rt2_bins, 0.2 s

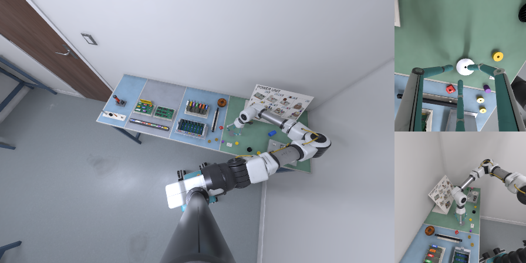R 348 -421 892, 4 8 -100, -68 74 3, 43, tips 0 -27 199, 24 14 200, -24 14 199. Base. Camera 34 -28 1927, 35 -9 -93, -27 -96 -1

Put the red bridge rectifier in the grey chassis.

0 151 154 124 128 127 149 193 128 128 128 128 128 128 128 128 128 128 128 128
